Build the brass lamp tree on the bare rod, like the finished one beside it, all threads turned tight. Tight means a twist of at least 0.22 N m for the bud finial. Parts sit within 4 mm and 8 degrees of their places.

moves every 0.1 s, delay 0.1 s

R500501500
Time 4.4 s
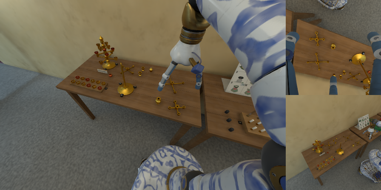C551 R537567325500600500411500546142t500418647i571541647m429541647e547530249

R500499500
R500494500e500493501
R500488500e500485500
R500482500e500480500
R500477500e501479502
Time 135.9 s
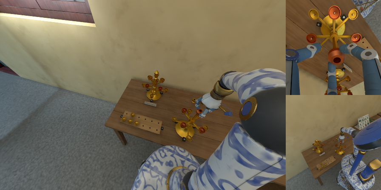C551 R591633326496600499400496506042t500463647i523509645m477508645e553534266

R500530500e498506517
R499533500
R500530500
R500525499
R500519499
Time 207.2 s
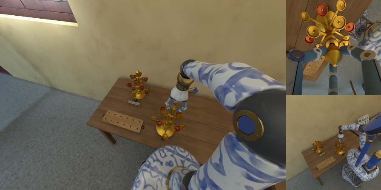C551 R550626330496599486468486406032t500477646i521511646m479512645e548533263

R500505498502500499500
R500505499502500499500
R500506499
R500506500
R500505500m515490492
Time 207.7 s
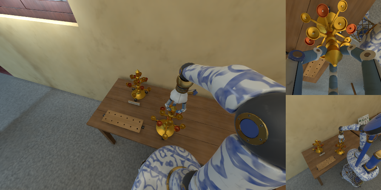C551 R550629329497599489468489406032t500477646i521511646m479512645e548533262

R500505500
R500505500
R501505500
R501504500
R500500500
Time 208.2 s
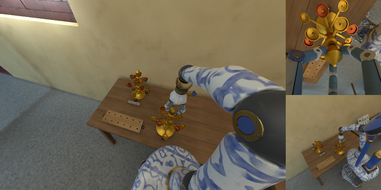C550 R550631329497599489468489406032t500477645i521511645m479511645e548533263

hold
hold
hold
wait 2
R500501499506503498500
R500501497511507496500
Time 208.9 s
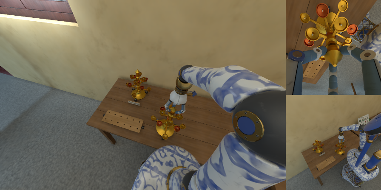C551 R550631329497599489468489406032t500476645i521511645m479511645e548533263

R500500497508515497500
R500501499503525499500t500514494i485493493m514491493
R500501500501536500500
R500501500500542500500
R500501501500535500500
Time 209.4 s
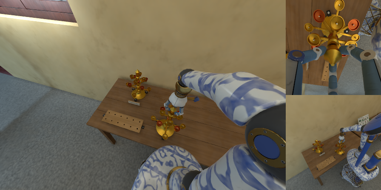C551 R549631329500600500435500424032t500475646i521510645m479510645e548531257

R500501500500525500500
R500501500500520500500
R500501500500519499500
R500501500500519499500
R500501501500521500500
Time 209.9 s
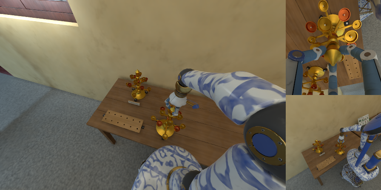C551 R549631329500600499406500465032t500475646i521510645m479510645e548531257

R500501501500534500500
R500501501501549499500
R500501501500556499500
R500501502500558500500i485493494m513491494
R501501502500558500500
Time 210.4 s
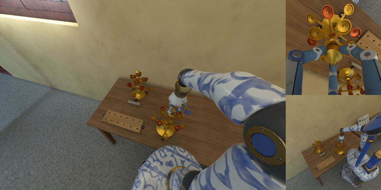C550 R549631329500600500407500537032t500475646i521510645m479511645e548531258

R501501501500557500500
R501501502500557499500
R501501502500557499500
R501501501500558500500
R502501501500558500500t500516493i485495494m512491494
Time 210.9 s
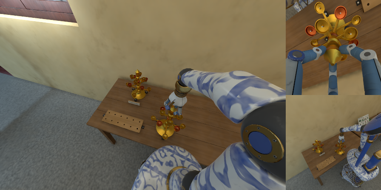C550 R550631330501600500488501599032t500475646i521509645m480510645e547532258

R502501501500558500500
R502501501500557500500
R502501500500557500500
R502501500500557500500
R502501500500558500500
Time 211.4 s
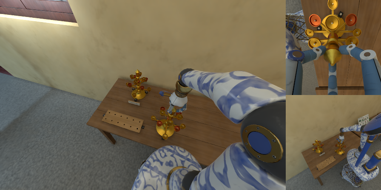C550 R550631330500600500582500557032t500475646i521510645m479510645e547531258

R502501500500558500500
R501501499500557500500
R501501499500557500500
R501501499500558500500
R501501499500557500500
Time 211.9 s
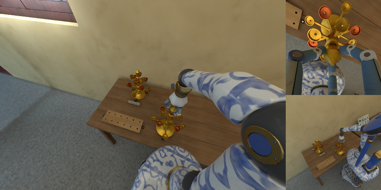C551 R550631329501600500589499454032t500475646i520510645m479509645e547531257

R501501499501551500500i487493494
R500501499501544500500
R500501499500534500500
R501501500500524500500
R501501500500513500500
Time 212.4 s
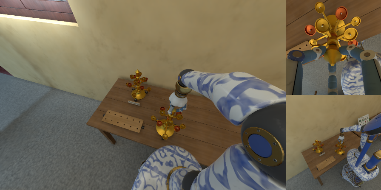C551 R550631329501600499521499402032t500475646i520510645m478510645e547531257

hold
hold
Rt500512495i491495496m510494496
R500501501501499501500t500504498i497498499m504498499
R500501501501497501500t500499500i501500500m499500500
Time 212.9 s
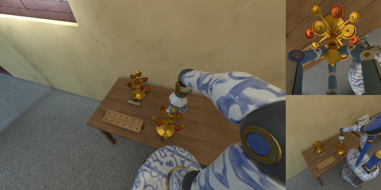C551 R550631329501600499509499400032t500475646i520510645m478510645e547531257

R500501501501493500500i501500500m499500500
R500501501500485500500t500498500i501500500m499500500
R500501500500477500500t500497500i502500500m499501500
R500501500500467500500t500495500i504502500m497503500
R500501500500458500500i505504500m496505500
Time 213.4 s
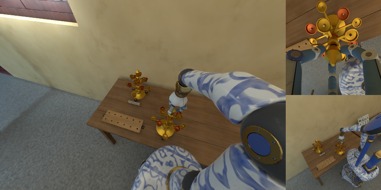C551 R550631329500600500537500407038t500472646i523512646m475511645e547531257

R500501500500451500500t500497500i504504501m497505501
R501501500500448500500m498503501
R501501500500447500500
R500501500500446500500
R500501500500445500500
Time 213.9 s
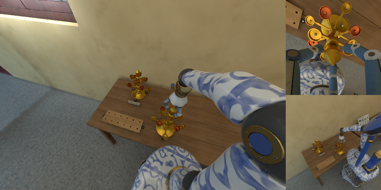C551 R550631329500600499597500475048t500468646i527516646m472516646e547531257

R500501500500446500500i501500500
R500501500500446500500
R500501500500445500500
R500501500500446500500
R500501500500446500500
